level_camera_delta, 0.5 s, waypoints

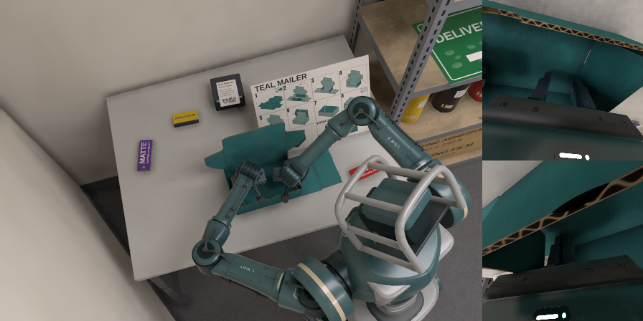R 52 1506 702, -1 89 46, -100 0 -1, 2. L -94 1491 646, -10 98 20, -97 -5 -26, 43. Base. Camera 2324, -7 89 45, 100 8 0

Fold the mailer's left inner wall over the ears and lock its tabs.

R501514496500499501498 L463509491500500500501 B500500500
